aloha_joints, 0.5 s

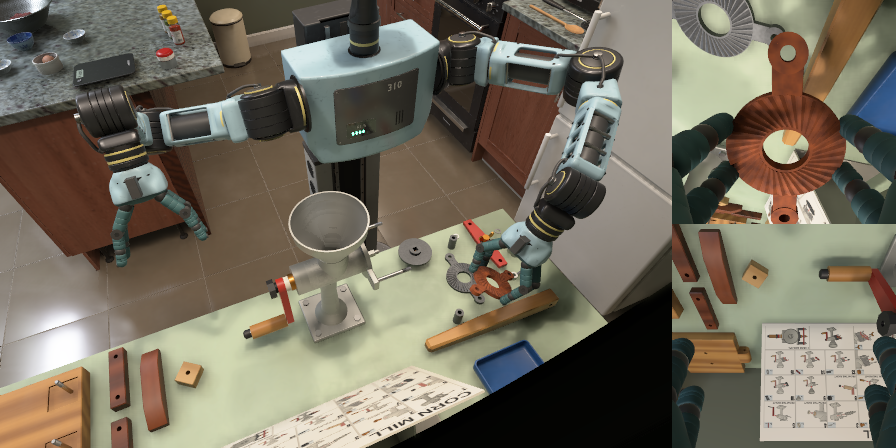R joints 116 122 -73 125 100 -100 -86, 300 -489 292, 50 0 -87, 0 100 0, 112, tips 19 -66 131, 19 66 131, -19 66 131, -19 -66 131. L joints 100 38 -104 91 -63 62 58, 513 64 129, 0 -45 -89, 97 20 -10, 65, tips 18 42 131, 19 -39 131, -19 -39 131, -19 42 131. Torso joints 701. Base. Camera 828 -359 832, -62 21 -76, 38 92 -5
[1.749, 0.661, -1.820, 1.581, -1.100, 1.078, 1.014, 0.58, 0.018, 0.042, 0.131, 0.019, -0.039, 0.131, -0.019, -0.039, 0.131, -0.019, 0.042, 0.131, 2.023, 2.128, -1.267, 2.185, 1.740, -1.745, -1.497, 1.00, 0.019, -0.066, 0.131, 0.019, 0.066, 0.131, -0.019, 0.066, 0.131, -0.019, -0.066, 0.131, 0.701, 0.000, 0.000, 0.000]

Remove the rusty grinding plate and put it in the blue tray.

[1.883, 0.384, -2.047, 1.295, -1.093, 1.231, 1.961, 0.45, 0.018, 0.031, 0.130, 0.019, -0.019, 0.128, -0.019, -0.020, 0.128, -0.019, 0.021, 0.129, 2.023, 2.132, -1.271, 2.187, 1.740, -1.742, -1.500, 1.00, 0.019, -0.066, 0.131, 0.019, 0.066, 0.131, -0.019, 0.066, 0.131, -0.019, -0.066, 0.131, 0.703, 0.000, 0.000, 0.000]
